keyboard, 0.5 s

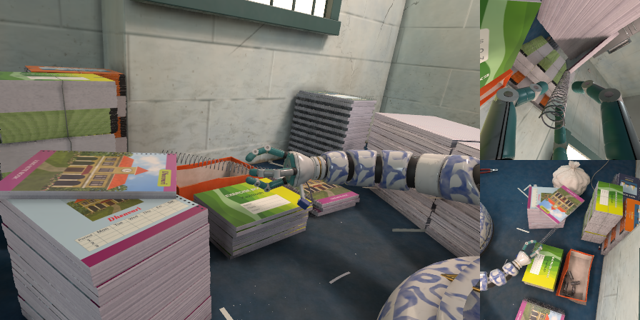R 55 267 706, -98 5 -18, 0 -95 -30, 44, tips 0 -30 146, 26 15 146, -26 15 146. Camera 480, 3 33 94, 100 -9 0

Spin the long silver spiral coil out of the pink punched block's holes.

> k53 e2 l10
